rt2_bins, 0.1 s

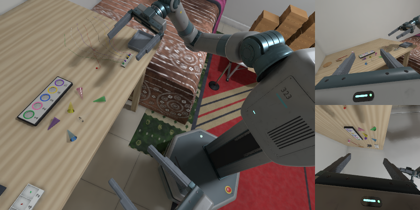R 498 -445 208, 80 47 -37, -52 86 -2, 128. L 596 -18 251, 39 -91 -13, -92 -39 -3, 99. Camera 656 47 651, -35 -42 -84, -91 35 21

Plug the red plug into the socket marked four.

0 143 127 117 120 134 131 0 123 115 122 130 127 126 70
